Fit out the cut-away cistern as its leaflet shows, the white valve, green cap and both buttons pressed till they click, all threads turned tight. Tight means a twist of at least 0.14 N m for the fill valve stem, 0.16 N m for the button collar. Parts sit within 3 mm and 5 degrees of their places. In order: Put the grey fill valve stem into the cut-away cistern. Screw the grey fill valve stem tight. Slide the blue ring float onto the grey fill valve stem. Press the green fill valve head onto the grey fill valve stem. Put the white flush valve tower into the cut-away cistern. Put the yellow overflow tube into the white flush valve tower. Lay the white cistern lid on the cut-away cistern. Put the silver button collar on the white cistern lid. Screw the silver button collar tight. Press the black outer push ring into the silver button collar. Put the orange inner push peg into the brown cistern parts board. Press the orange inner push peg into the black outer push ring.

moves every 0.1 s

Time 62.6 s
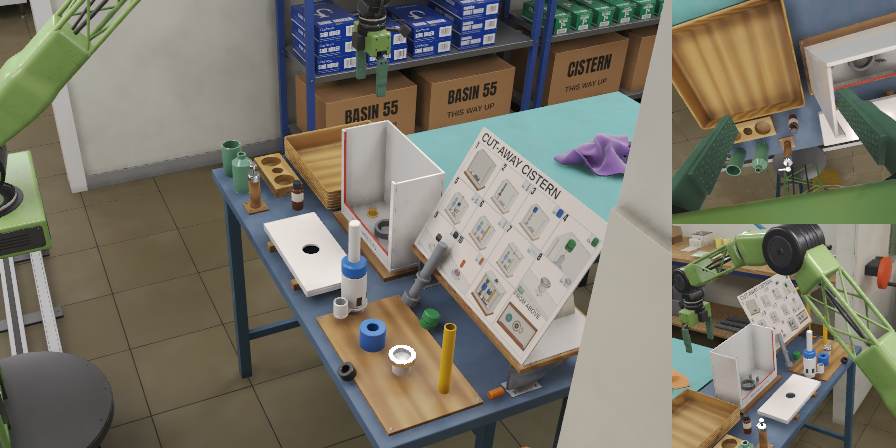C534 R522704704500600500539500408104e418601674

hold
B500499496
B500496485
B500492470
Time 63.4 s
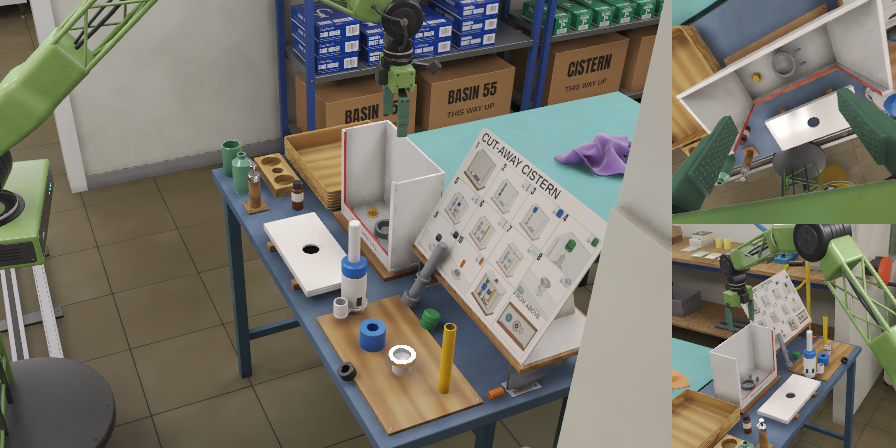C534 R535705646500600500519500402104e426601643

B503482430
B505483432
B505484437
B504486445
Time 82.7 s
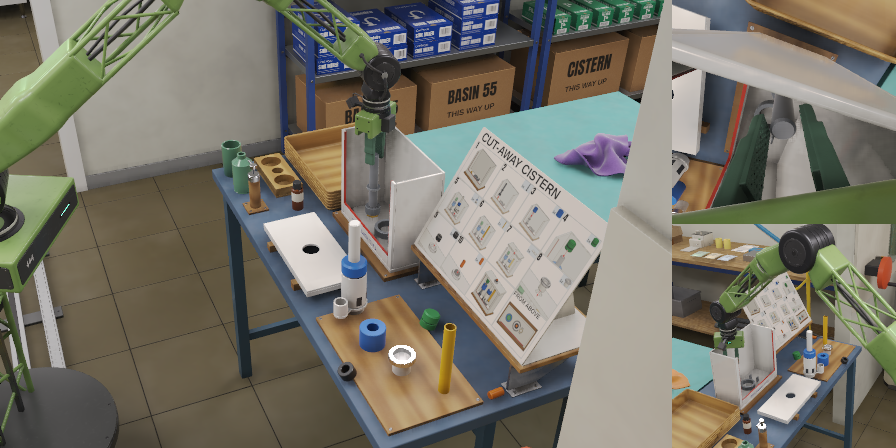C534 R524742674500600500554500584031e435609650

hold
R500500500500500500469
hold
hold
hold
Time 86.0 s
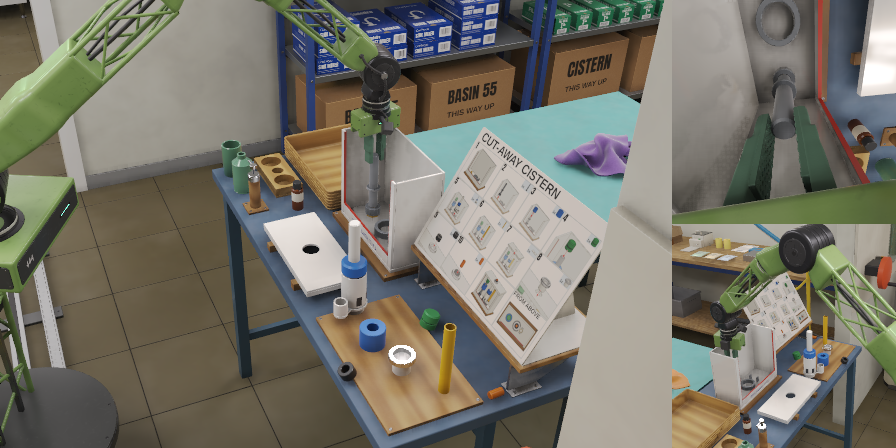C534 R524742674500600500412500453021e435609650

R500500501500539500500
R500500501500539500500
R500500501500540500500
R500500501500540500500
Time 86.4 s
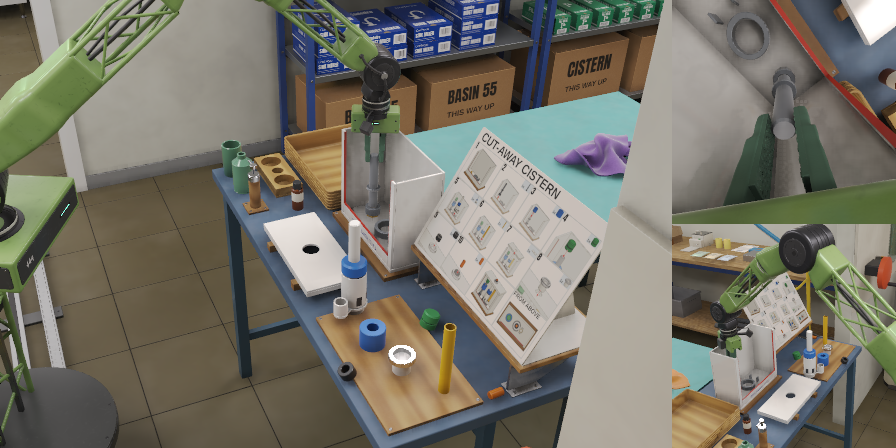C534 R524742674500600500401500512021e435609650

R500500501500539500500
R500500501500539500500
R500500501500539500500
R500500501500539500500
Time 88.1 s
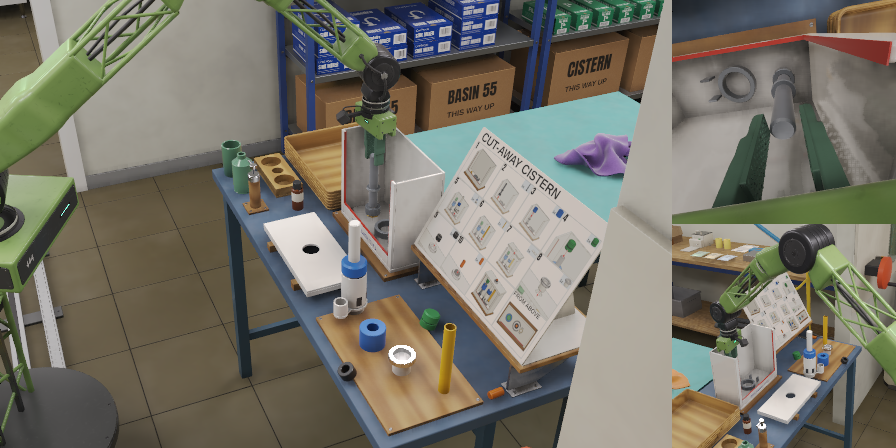C534 R524742674500600500446500584031e435609650

R500500500500462500500
R500500500500461500500
R500500500500461500500
R500500500500460500500
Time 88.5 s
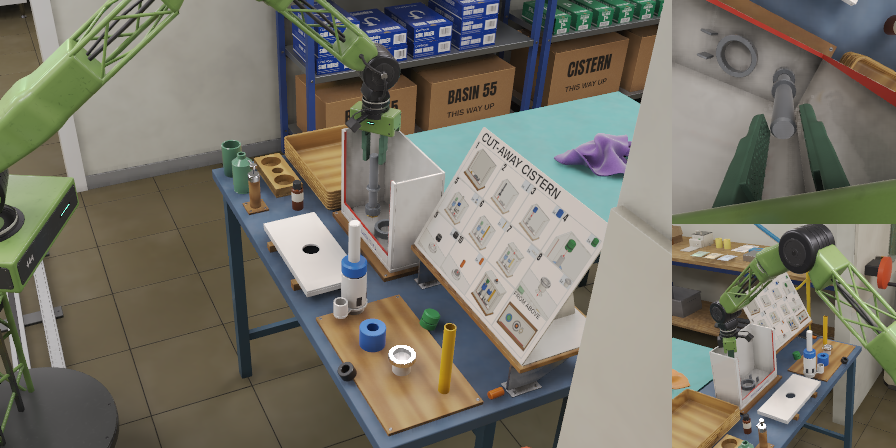C534 R524742674500600500408500540031e435609650

R500500500500460500500
R500500500500461500500
R500500500500461500500
R500500500500461500500
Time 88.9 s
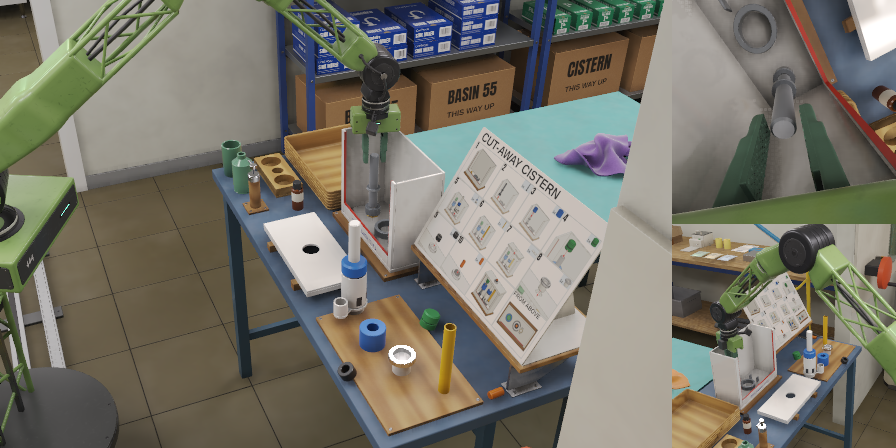C534 R524742674500600500402500480031e434609650

R500500500500461500500
R500500500500461500500
R500500500500461500500
R500500500500461500500
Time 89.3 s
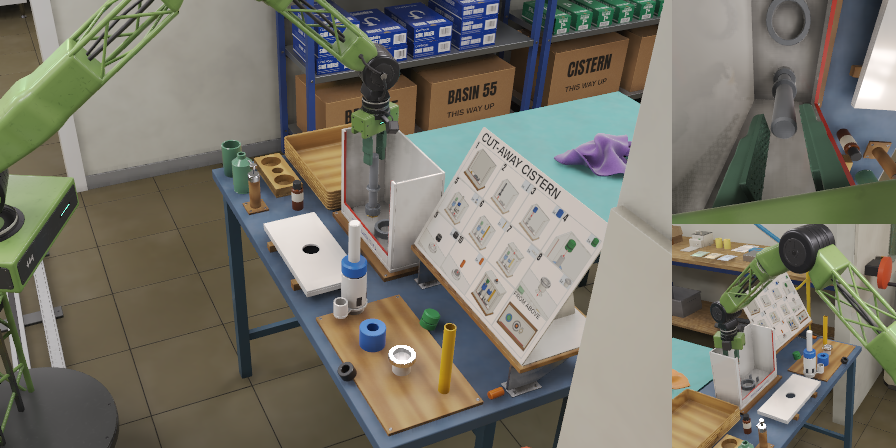C534 R524742674501600500431501428031e434609649

R500500500500461500500
R500500500500460500500
R500500500499460500500
R500500500499461500500
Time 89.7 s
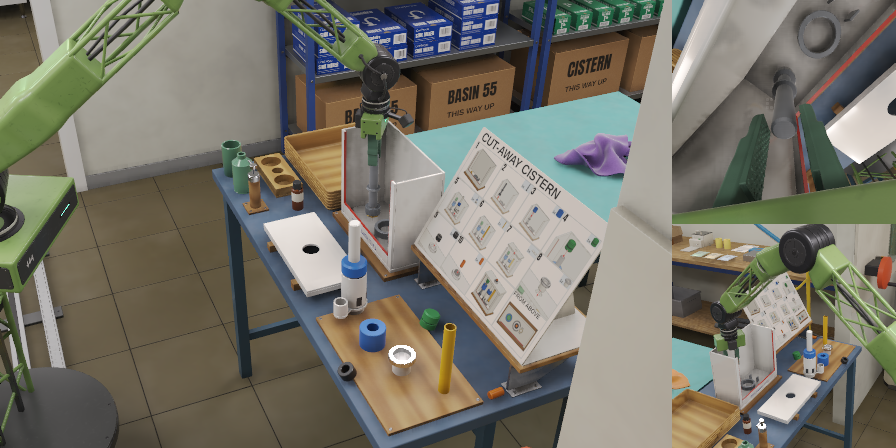C534 R524742674501600500485500401031e434609650

R500500500500461501500
R500500500500461501500
R500500500500461500500
R500500500500461500500
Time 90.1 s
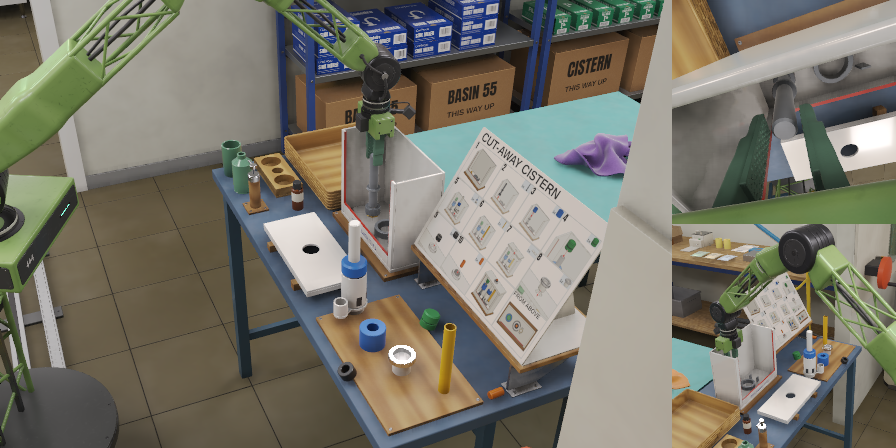C534 R524742674500600500544500410031e435609650

R500500500500461500500
R500501500500461500500
R500500500500460500500
R500500500500460500500
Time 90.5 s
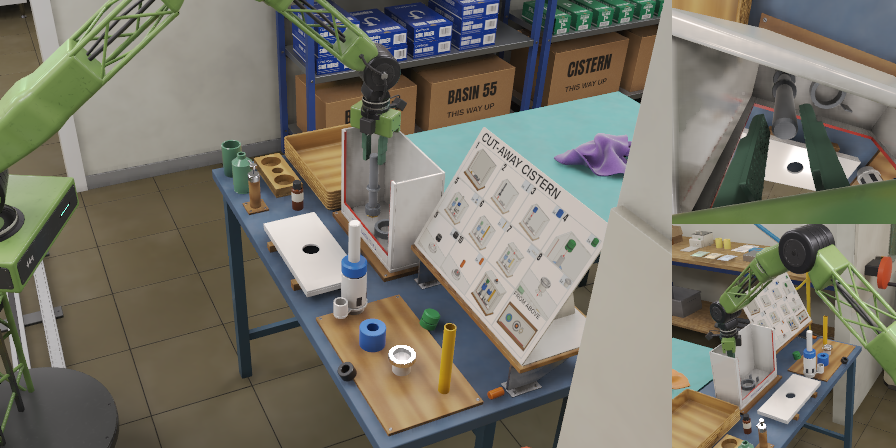C534 R524742674500600500587500451031e435609650

R500500500500461500500
R500500500500461500500
R500500500500461500500
R500500500500461500500
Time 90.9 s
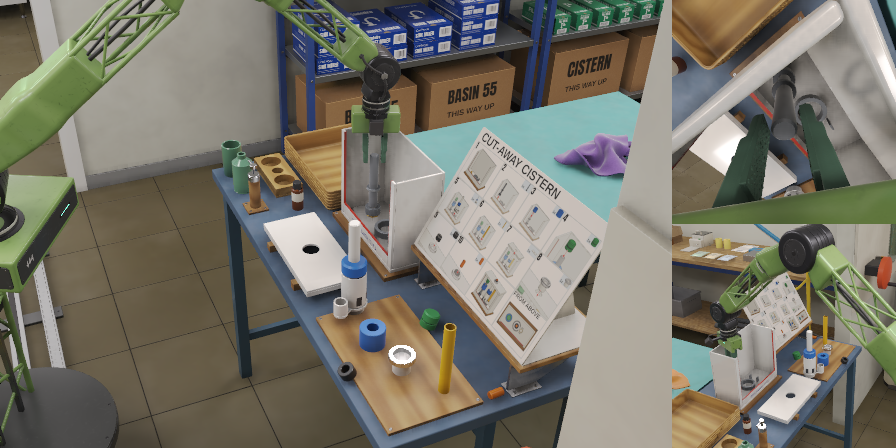C534 R524742674500600500600500509031e435609650

R500500500500461500500
R500500500500461500500
R500500500500461500500
R500500500500461500500
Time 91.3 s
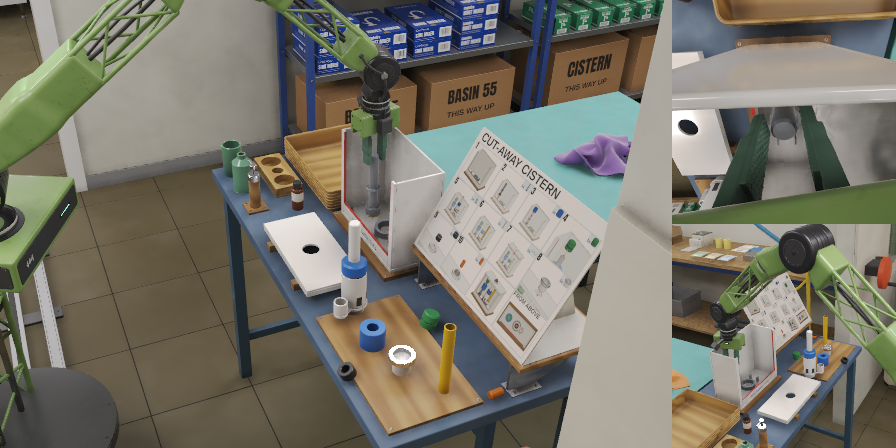C534 R524742674500600500577500564031e435609650

R500500500500468500500
R500500500500484500500
hold
hold
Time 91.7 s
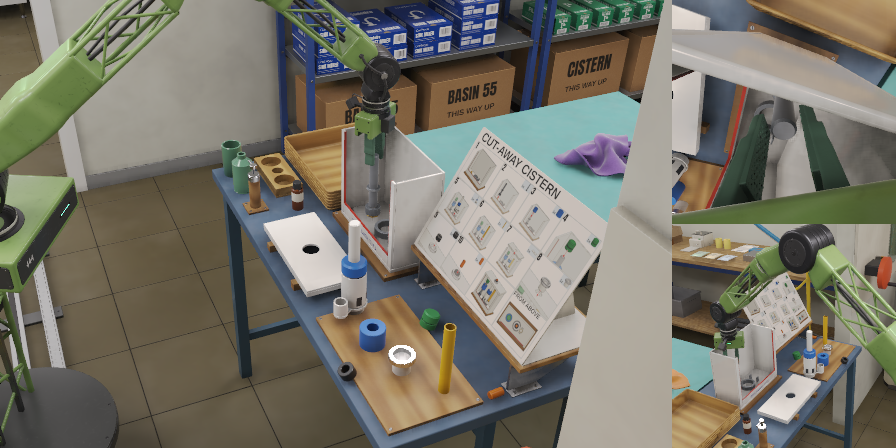C534 R524742674500600500555500584031e435609650

R500500500500500500469
hold
hold
hold
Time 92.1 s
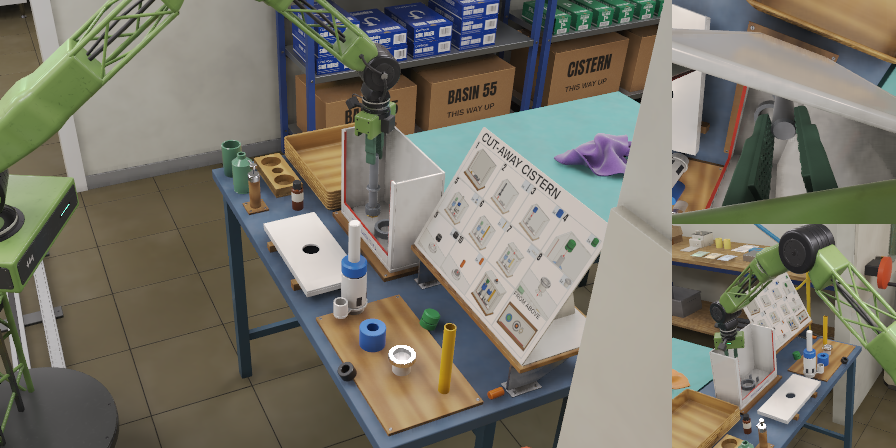C534 R524742674500600500554500584021e435609650

hold
hold
R500500500500508500500
R500500500500524500500
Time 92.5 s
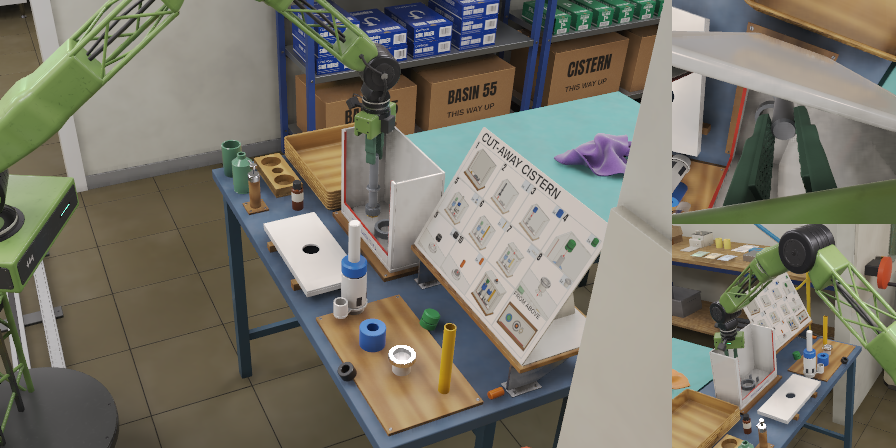C534 R524742674500600500559500581021e435609650

R500500500500535500500
R500500500500539500500
R500500500500539500500
R500500500500539500500
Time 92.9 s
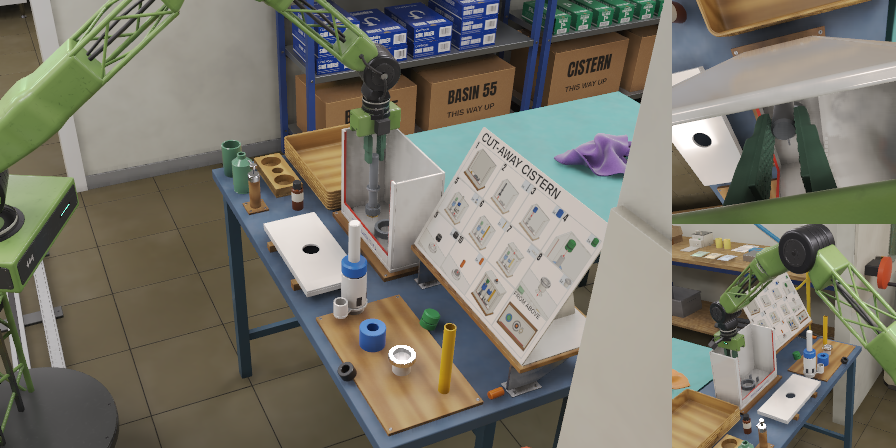C534 R524742674500600500593500537021e435609650

R500500500500539500500
R500500500500539500500
R500500500500540500500
R500500500500540500500
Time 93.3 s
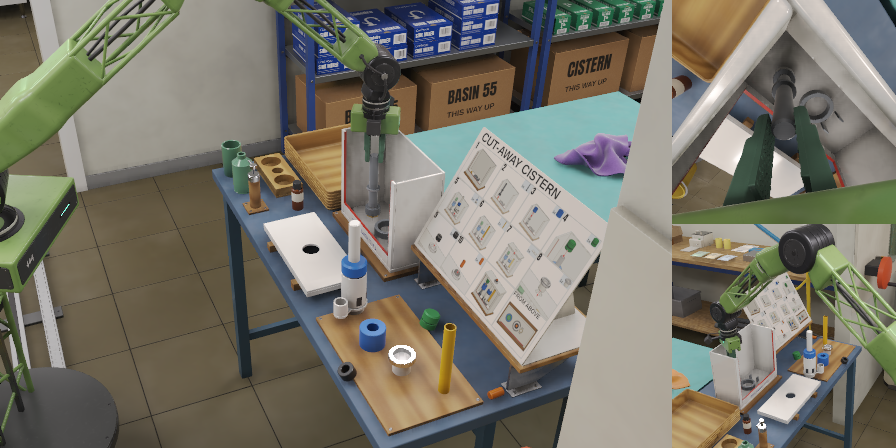C534 R524742674500600500599500485021e435609650

R500500500500539500500
R500500500500539500500
R500500500500539500500
R500500500500539500500
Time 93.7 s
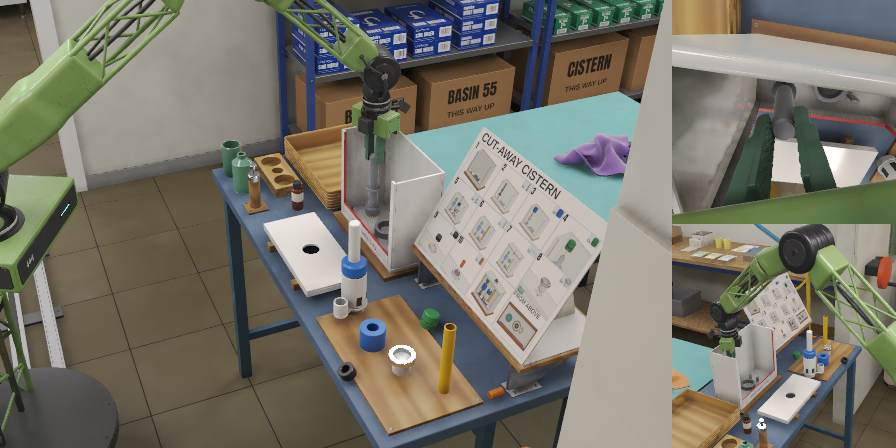C534 R524742674500600500567500426021e435610650

R500500500500540500500
R500500500500540500500
R500500500500539500500
R499500500500539500500
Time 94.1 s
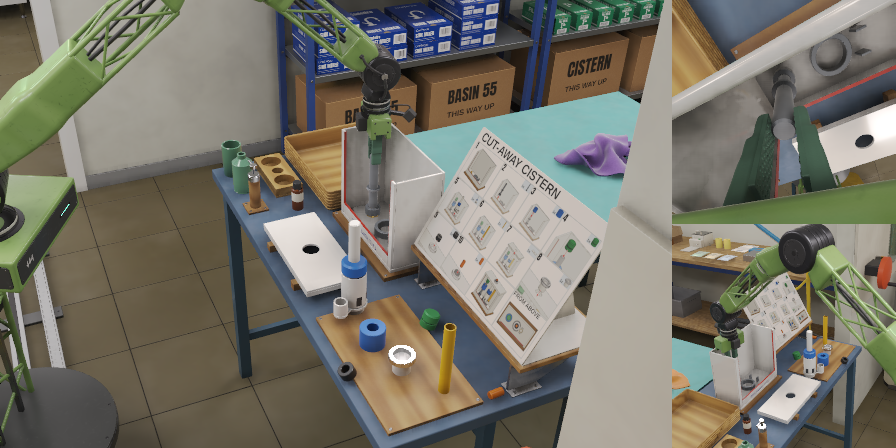C534 R524742674500600500513500401021e435610649

R499500500500539500500
R500500500500539500500
R500500501500540500500
R500500501500540500500
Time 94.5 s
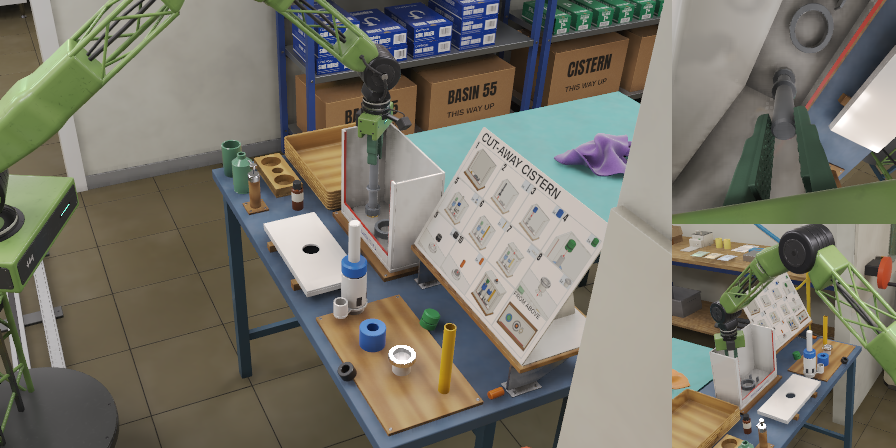C534 R524743674500600500454500411021e435610650

R499500501500539500500
R500500500500539500500
R500500500500539500500
R500500501500539500500
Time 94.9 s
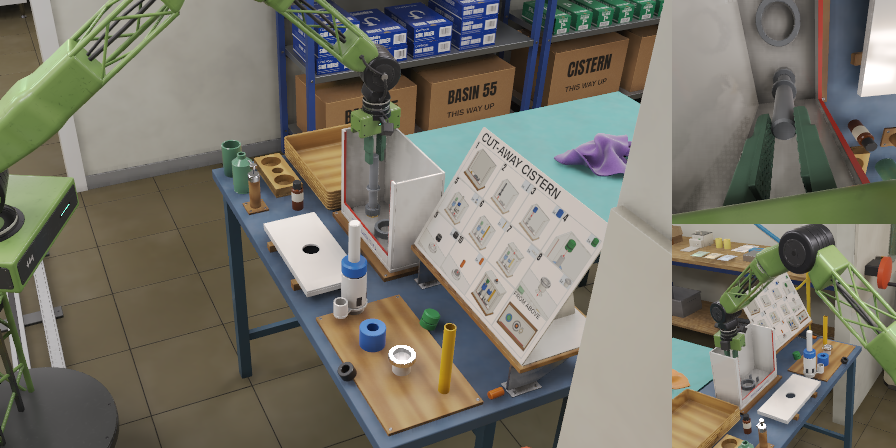C534 R524743673500600500412500453021e435609649

R500500501500539500500
R500500501500540500500
R500500501500540500500
R500500501500539500500
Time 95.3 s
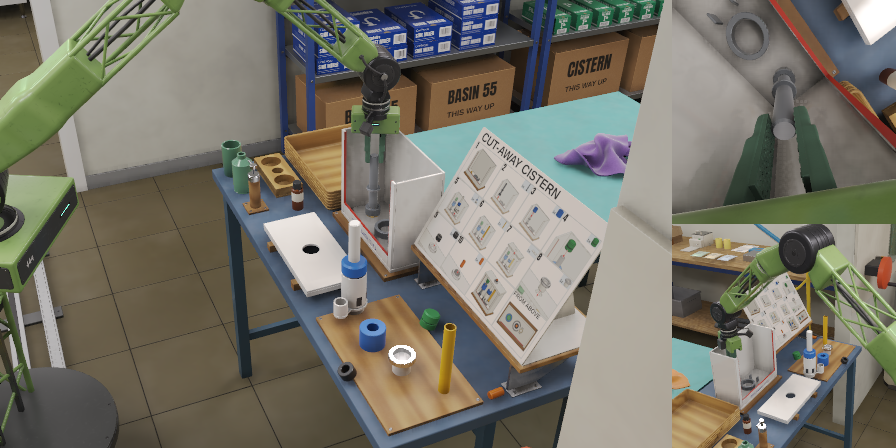C534 R524743673500600500401500512021e435609649

R500500501500539500500
R500500501500539500500
R500500501500539500500
R500500501500539500500
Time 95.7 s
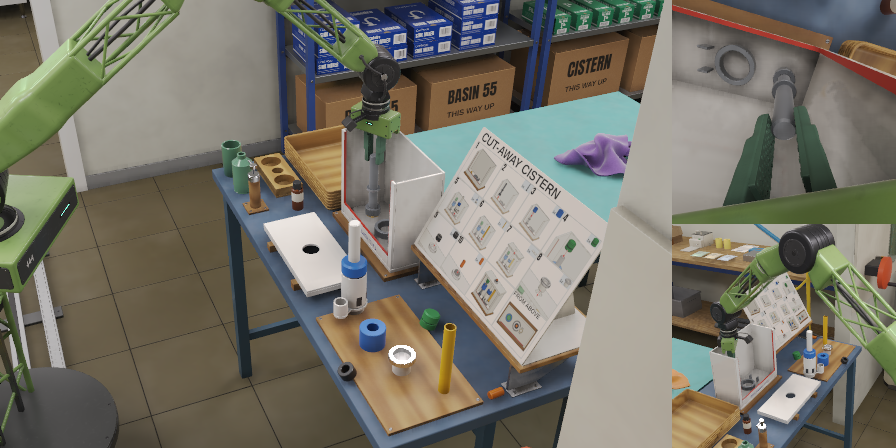C534 R524743674500600500425500566021e435609650

R500500501500538500500
R500500501500525500500
hold
hold
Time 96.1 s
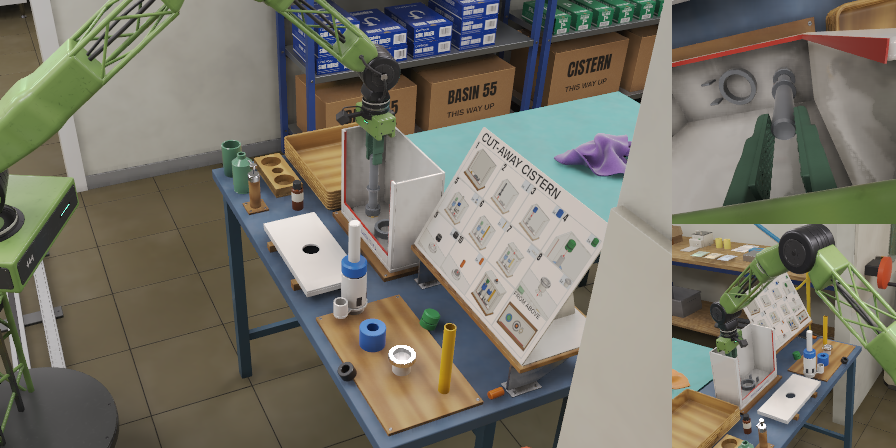C534 R524743674500600500455500589021e435609650

R500500501500500500510
hold
hold
hold
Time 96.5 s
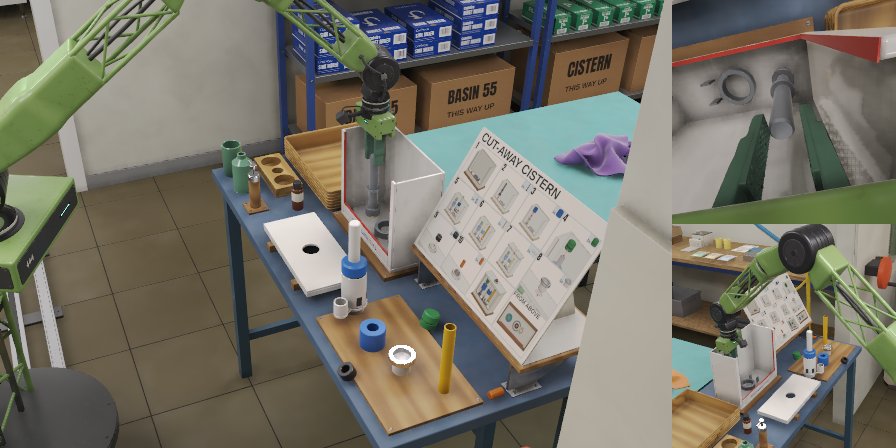C534 R524743674500600500455500589031e435609650

R500500499500498500500
R500500500500484500500
R500500500500469500500
R500500500500462500500
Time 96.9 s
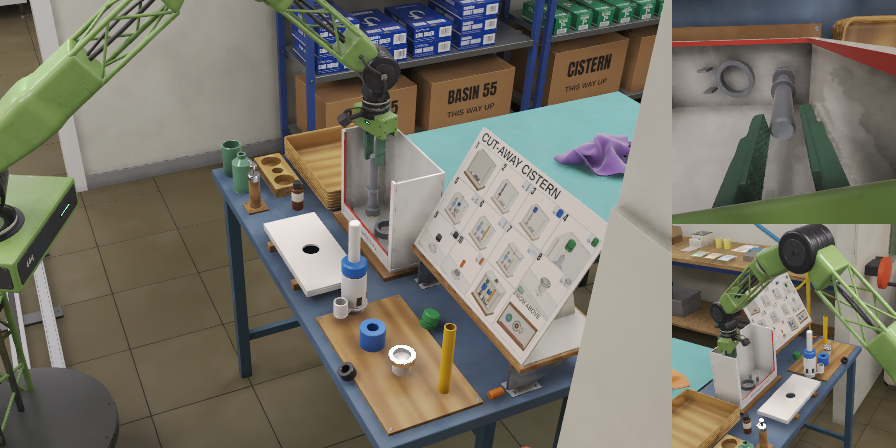C534 R524743674500600500435500576031e435609650

R500500500500461500500
R500500500500461500500
R500500500500460500500
R500500500500460500500
